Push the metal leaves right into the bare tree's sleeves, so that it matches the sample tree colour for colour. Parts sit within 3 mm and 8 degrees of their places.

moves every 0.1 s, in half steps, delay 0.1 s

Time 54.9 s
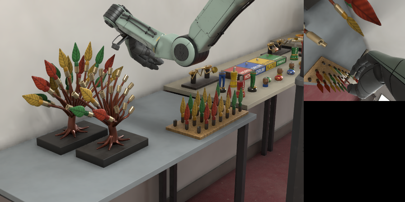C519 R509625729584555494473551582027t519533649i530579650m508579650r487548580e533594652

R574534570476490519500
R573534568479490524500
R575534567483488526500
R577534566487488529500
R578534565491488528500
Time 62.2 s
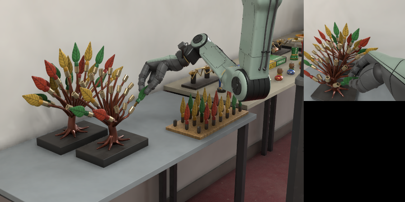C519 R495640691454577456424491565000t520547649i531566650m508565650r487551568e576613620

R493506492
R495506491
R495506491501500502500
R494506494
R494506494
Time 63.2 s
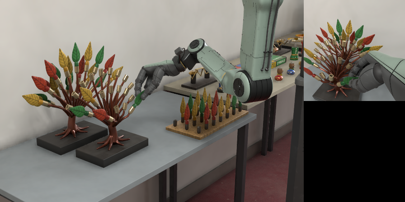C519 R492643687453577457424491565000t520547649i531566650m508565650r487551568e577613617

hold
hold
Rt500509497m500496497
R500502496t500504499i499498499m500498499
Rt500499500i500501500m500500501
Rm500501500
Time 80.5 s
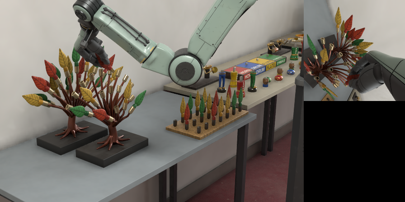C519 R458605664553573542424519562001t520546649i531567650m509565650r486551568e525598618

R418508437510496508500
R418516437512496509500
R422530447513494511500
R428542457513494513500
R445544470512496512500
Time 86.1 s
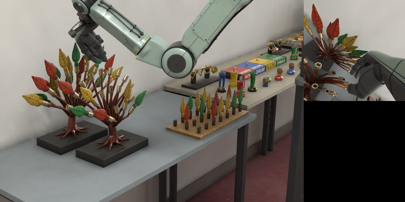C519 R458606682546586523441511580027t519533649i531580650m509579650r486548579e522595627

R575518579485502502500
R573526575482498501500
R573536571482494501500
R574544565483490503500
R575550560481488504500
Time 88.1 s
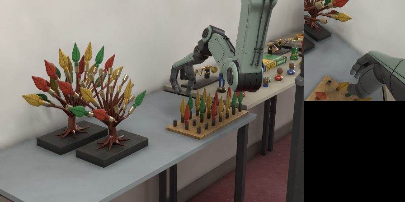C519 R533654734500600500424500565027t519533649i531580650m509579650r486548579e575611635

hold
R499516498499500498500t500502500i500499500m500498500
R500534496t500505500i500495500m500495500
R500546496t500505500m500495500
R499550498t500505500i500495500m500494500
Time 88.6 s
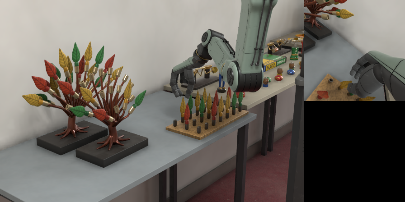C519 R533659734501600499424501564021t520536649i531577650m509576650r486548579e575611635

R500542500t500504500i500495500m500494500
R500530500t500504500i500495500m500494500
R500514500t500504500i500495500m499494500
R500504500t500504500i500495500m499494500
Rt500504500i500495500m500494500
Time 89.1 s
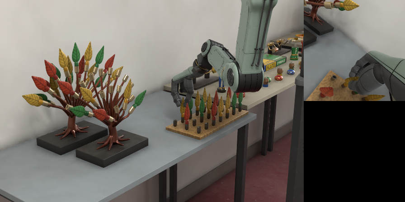C519 R533668734501600499424501564006t520543649i531569650m508567650r486548579e575611634

Rt500505500i500495500
R500496500t500502500i500499500m500498499
R500478500t500505498i499499499m499497498r500500499
R496454498501500497500t501509496i499497498m499495496r500500496
R480436486499496491500t501510496i499496498m500494497
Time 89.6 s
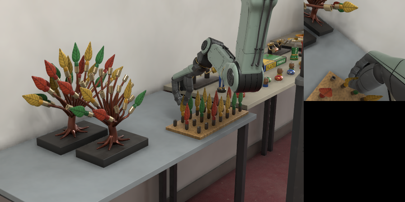C519 R533665734501600500424501565001t520545649i531565650m508564651r486548579e575611634

R460428473499492487500t501510497i499495498r500500496
R443426464498490485500r500500497
R431430455496490486500r500501497
R428434450498492489500t500509497r500501497
R429434447499492494500
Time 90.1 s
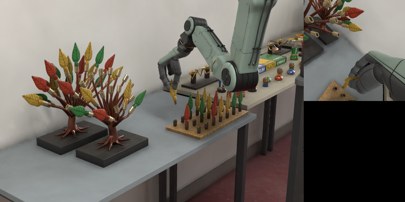C519 R520645724513599500420511559000t520546648i531565650m509564650r486549573e571611635

R429436444501494497500r500501497
R428438443501494497500
R430438442502494499500
R430438442502496503500r500501498
R430440442503496505500
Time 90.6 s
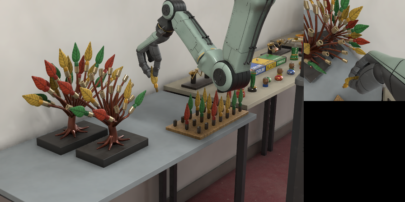C519 R500627709515599503417511554000t520545648i531565650m509564650r486550569e564610635

R432440441503498505500
R434442437504500507500
R433444435503500510500
R432450433502502511500
R433456431500504512500
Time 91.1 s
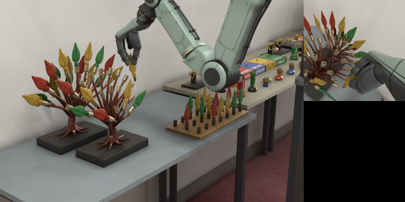C519 R483613693510599507416504554000t520546648i531565650m509564650r486551568e555609633

R436470429497508514500
R440484431495512515500
R455496448496514512500
R473504467495512508500
R489506486498506504500
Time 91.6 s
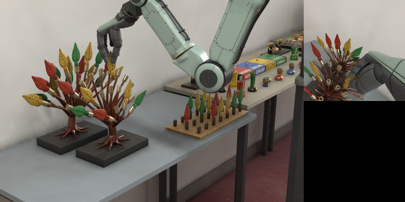C519 R465606674498600504422496563000t520546648i531565650m509564650r486551568e549608628

R497502499t500508498i499497499r500501500
Rt500506498m499496498
hold
Ri500497499
hold
hold
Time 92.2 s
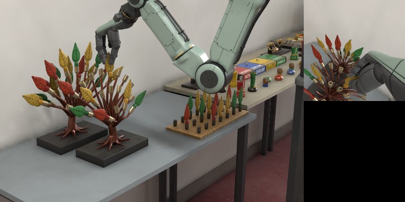C519 R465606673497600504423496564000t520545648i531566650m508563650r486552568e549608627

R502500499
R502502499498496501500
R502504499498492501500
R502504499501490502500
R502504499501490502500
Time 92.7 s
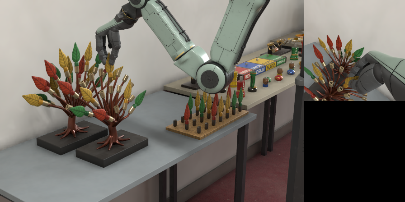C519 R465607673497600503421496561000t520545648i531565650m508563650r486552568e550608627

R500504500498492501500
R500504500498492501500
R500504500501492502500
R502504499501492502500
R502504499498492501500
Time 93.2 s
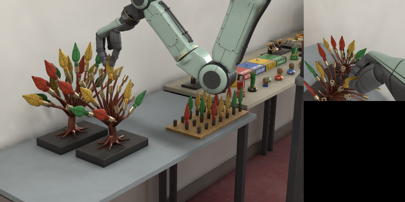C519 R465608672495600503416495554000t520545648i531565650m508563650r486552568e552609628

R502508499498494501500
R500510500
R500510500
R499512498
R500512500
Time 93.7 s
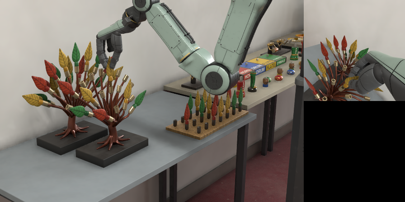C519 R465610672495600502414494551000t520545648i531565650m508563650r486552568e554610627

R500512500
R500512500
R500510500
R500510500
R500510500
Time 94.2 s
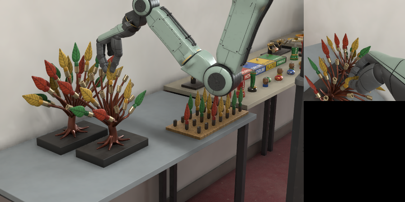C519 R465614672495600502414494551000t520545648i531565650m508563650r486552568e556610626

R500510500
R500508500
hold
R502504499
Rt500508498
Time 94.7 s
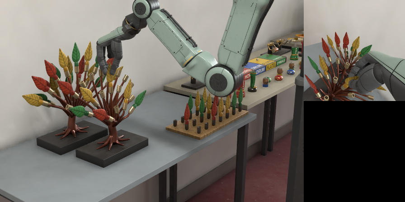C519 R465616672494600502414494551000t520545648i531565650m508563650r486552568e557610625

Rt500509498m499495498
Rt500505499i500498500m500498499
R502504499t500499500i500499500m501500500
Ri500500499m500501500
R502504499t500499500i500501500
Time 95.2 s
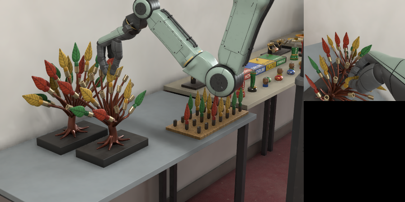C519 R465616672494600502414494551001t520545649i531566650m508564650r486552568e557611625

Rt500499500i500502500m500501500
Ri500502500m500501500
Rt500496500i500504500m500504500
hold
R500492500t500499500i500501500m500503500r500498504
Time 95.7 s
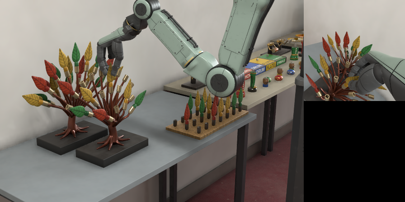C519 R466616672495600502414494551006t520542649i531569650m508566650r486552568e558611625

R502472499t500497500i499503500m500506500r500499506
R506456506t500494500i499506500m500509500r500499506
R517460529497504502500t500492500i500508500m500509500r500499506
R532474553493508504500t500495500i500506500r500498505
R553498569491506501500r500498504
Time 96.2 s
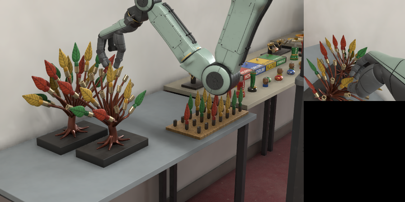C519 R467609675494600501415494552023t520535649i531576650m508577650r486550575e554609628

R567518577493504497500r500499503
R574532572494504494500
R576540564496502493500
R575546560497500490500
R576546557497500490500
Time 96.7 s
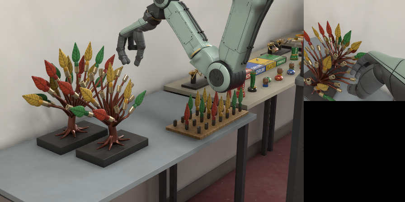C519 R485614694496600495417499556027t520533649i531579650m508579650r486548580e561610633

R577548554498500492500
R577550554499502494500
R577550552
R579550551500502496500
R581550549
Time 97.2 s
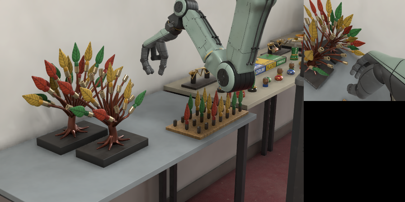C519 R507628709501600492417506556028t520533649i531579650m508579650r486548580e568611634

R581550549502504499500
R582548547503506501500
R583548546504506500500
R584548543506506499500
R583548541507506500500
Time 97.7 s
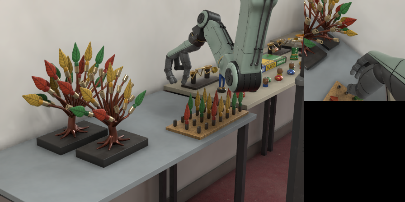C519 R530641723502600492420506559028t520533649i531579650m508579650r486548580e574611634

R580544541508506502500
R574540537510506501500
R556530527509506499500
R535518516
R514506508503502498500
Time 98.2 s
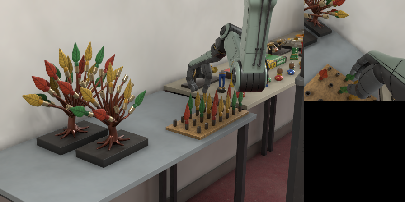C519 R551653734499600499423500564028t520533649i531579650m508579650r486548580e579611634

R501502502502502499500
hold
hold
R500514500t500503500i500498500m500497500
R500534500t500505500i500495500m500495500
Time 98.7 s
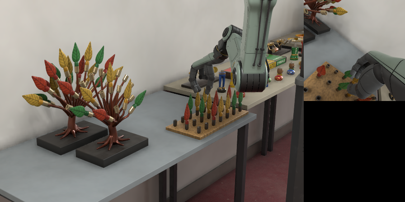C519 R552654735500600500424500565028t520533649i531579650m508579650r486548580e579611634

R500546500t500505500m500495500
R500550500t500505500i500495500m500494500
R500544500t500504500i500495500m500494500
R499530498500500500500t500504500i500495500m500494500
R499516498t500504500i500495500m500494500
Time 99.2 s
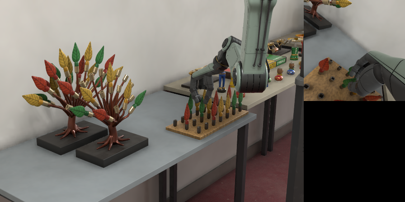C519 R553666735500600500424500565013t520540649i531572650m508571650r486548580e579612633

R500504500t500504500i500495500m500494500
Rt500505500i500495500m500495500
Rt499505500i500494500
R500496500t500503499i500499500m500498499
R500478500t500506497i499498498m500496497r500500498
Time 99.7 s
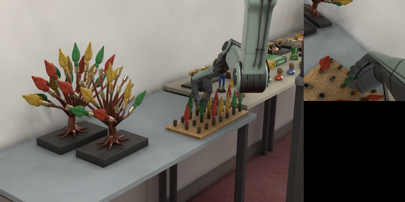C519 R552668735500600500424500565002t520544649i531565651m508564651r486548580e579612633

R496456498501498497500t501510496i499497498m499494497r500500496
R486444492502492487500m499495497
R474442483501488478500t501510497i499496498r500500496
R455438471502484473500i499495498r500500497
R438434463504482472500r500500497
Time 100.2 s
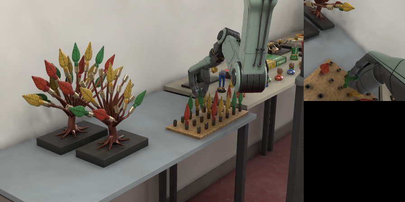C519 R550656733509600502421506561000t520545648i531565650m508563650r486548575e577612633

R431434455505482474500r500501497
R428436450506482478500
R426440446506484483500r500501497
R425440445508486486500
R425442445510488489500r500501497
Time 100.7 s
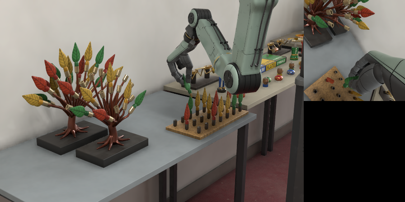C519 R534640722529595510415521549000t520545648i531565650m508563650r486549571e571612631

R427444444511488491500
R426444442511488496500
R427444441512490500500r500501499
R431446439513490502500
R431448439512490504500
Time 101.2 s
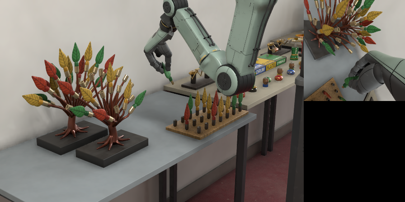C519 R512622705535590526412522541000t520545648i531565650m508563650r486551568e565611629

R431448436511492507500
R432450433511494507500
R434452432511494510500
R433454431508494514500
R434460428506496515500
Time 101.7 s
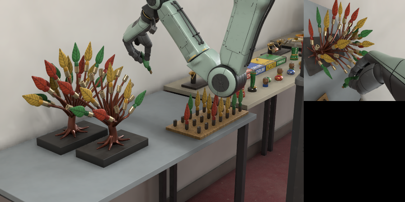C519 R492607687527588540408512537000t520545648i531565650m508563650r486551567e559611625

R434470425505498516500
R437488421499502517500
R441508421491508517500
R446536430488516514500
R451560441486522511500
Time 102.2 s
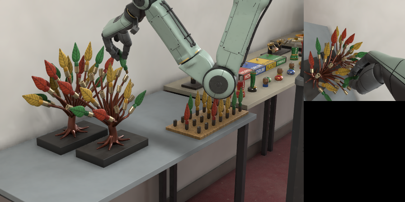C519 R474602665514590541408497538000t520546648i531565650m508563649r486551567e553610620

R462574460486528508500
R475574478490530506500
R486560492493524504500
R495538499498516504500
R500518500499508503500
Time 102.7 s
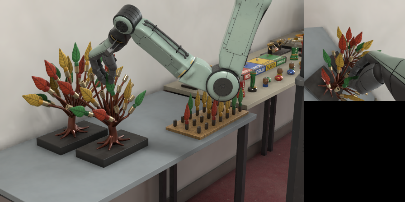C519 R465620655516595528420496560000t520546648i531565650m508563649r486551567e554611616

hold
hold
hold
hold
R501500502500498500500
R504504502503494501500
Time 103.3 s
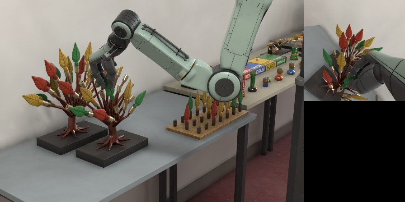C519 R465622655516595527422496563000t520546648i531565650m508563649r486551567e555611616

R505508504503492501500
R507510503501492502500
R505510501501494502500t500509497m500496499
R502510503
R502510503
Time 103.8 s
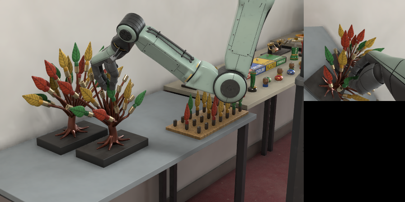C519 R466624656513595529419494558000t520546648i531565650m508563650r486551567e560612615

R504510502
R504510502
R502510503
R502510503
R501510502
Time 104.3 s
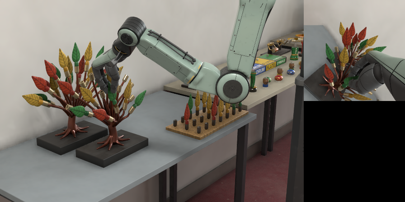C519 R466627657514595529418494558000t520546648i531565650m508563650r486551567e562612615

R501510502
R504510502
R504510502
R502510503
R501508502
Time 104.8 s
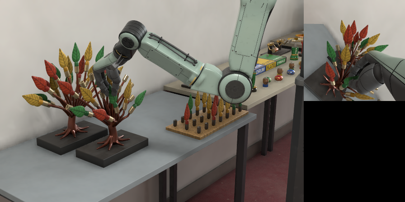C519 R467630657514595529419494558000t520546648i531565650m508563650r486551567e564612615

hold
hold
hold
R503504501499500498500t500505499i499497499m500498499
Rt500501500i500499500m500499500
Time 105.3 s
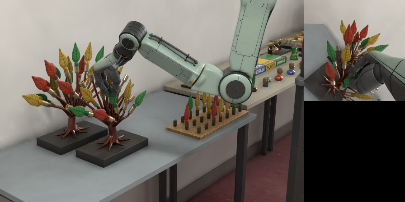C519 R467630657513595529419494558000t520546648i531565650m508563650r486551567e564612615

Rt500499500i500501500m500501500
hold
Rt500499500i500501500m500501500
Ri500501500m500501500
Rt500496500i500505500m500505500
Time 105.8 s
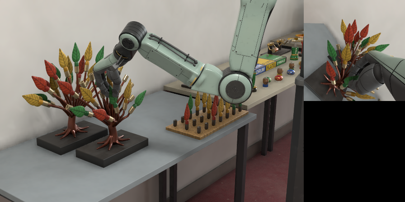C519 R467631657514595529419494558003t520543649i531567650m508564650r486551567e564612615

Ri500504500
Rt500500499i500501500m500501500r500499503
R498486497t500498500i500501500m500504500r500499506
R492464491t500495500i500505500m500508500r500499506
R493450488498494504500t499491501i500509500m500511500r500499507
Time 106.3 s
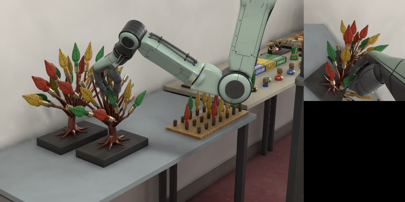C519 R467629657514595529418494558011t520540648i531571650m508570650r486550572e563612615

R500446488492486507500r500499506
R518448494489480509500t500497500r500499505
R539452500487472510500
R562464514488472507500
R581480531489480502500
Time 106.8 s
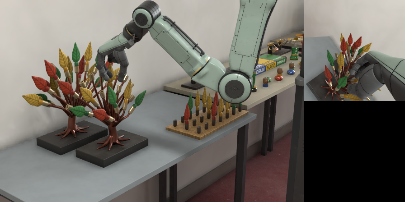C519 R472615655502597522410492542027t520533649i531579650m508579650r486549579e564613616

R587496548492490498500
R584508562493502497500
R577520570493510497500
R573528575494512494500
R569538576494514494500
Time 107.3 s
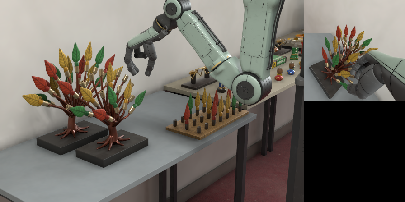C519 R494616670502599515409496540027t520533649i531579650m508579650r486549579e576614615

R563546574494514494500
R561552571494512494500
R560558569494512494500
R560562569493512497500
R559562567495510499500
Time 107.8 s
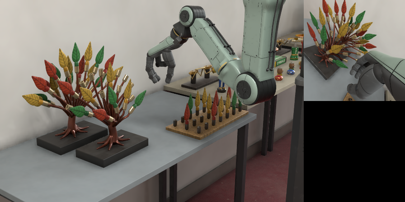C519 R512630690507599507414503550027t520533649i531579650m508579650r486549579e579614613

R560564565496512500500
R560564565495512503500
R560562562497512507500
R559560560498514508500
R550552549500514507500
